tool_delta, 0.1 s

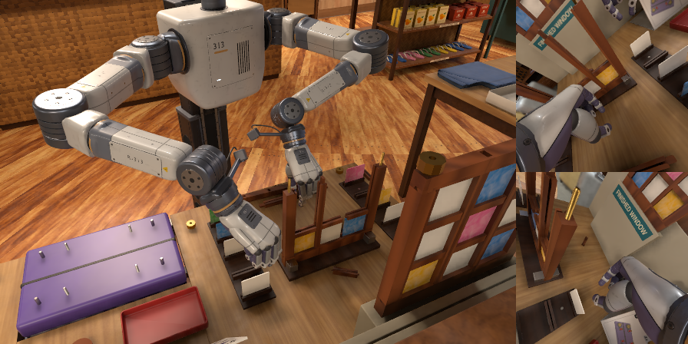R -9 568 471, 0 100 0, 89 1 -46, 9, tips 15 29 125, 15 64 126, 6 43 74, -10 40 66, -22 40 59. L 88 626 715, -1 100 0, -39 0 92, 13, tips 15 -27 124, 15 -67 125, 6 -43 74, -10 -40 66, -21 -39 59. Base. Camera 719, -2 60 80, 100 3 0

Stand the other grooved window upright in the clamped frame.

R500500499500500500499t500500500i500499500m500500500r500500499l500500500 L522551528500499501501t500500500i499501500m500499500r500500500l500500499 B500500500
